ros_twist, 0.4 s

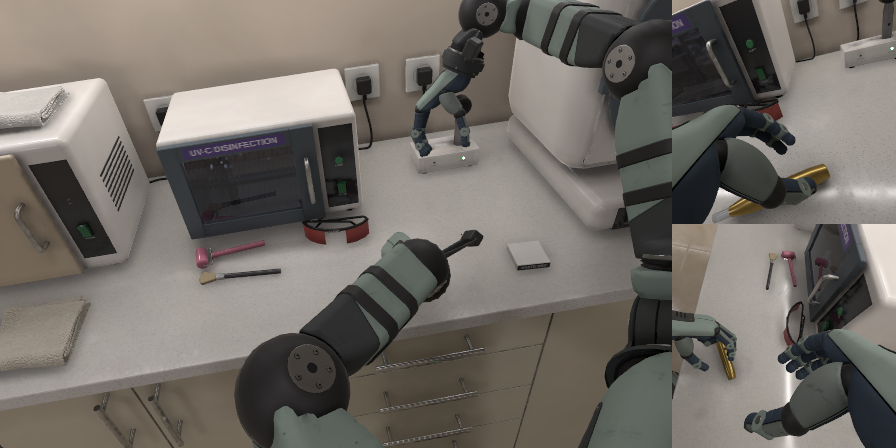R 452 -393 237, -42 28 -86, 90 23 -37, 58, tips 13 4 105, 18 74 105, 3 75 105, -10 75 102. L 438 -289 70, -4 -56 -83, -96 26 -13, 36, tips 13 -15 105, 20 -63 105, 5 -64 105, -9 -33 55. Camera 150 226 642, 52 -57 -63, -79 -60 -10

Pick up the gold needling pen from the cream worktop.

right_twist: {linear: {x: 0.000, y: -0.001, z: 0.000}, angular: {x: 0.00, y: 0.00, z: 0.00}}
right_gripper: {position: 0.057}
right_thumb: {thumb_x: 0.000, thumb_y: 0.000, thumb_z: 0.000}
right_index: {index_x: 0.000, index_y: 0.000, index_z: 0.000}
right_middle: {middle_x: 0.000, middle_y: 0.000, middle_z: 0.000}
right_ring: {ring_x: 0.000, ring_y: 0.000, ring_z: 0.000}
left_twist: {linear: {x: 0.049, y: 0.080, z: -0.020}, angular: {x: -0.01, y: -0.01, z: -0.10}}
left_gripper: {position: 0.036}
left_thumb: {thumb_x: 0.000, thumb_y: 0.000, thumb_z: 0.000}
left_index: {index_x: 0.000, index_y: 0.000, index_z: 0.000}
left_middle: {middle_x: 0.000, middle_y: 0.000, middle_z: 0.000}
left_ring: {ring_x: 0.000, ring_y: 0.000, ring_z: 0.000}
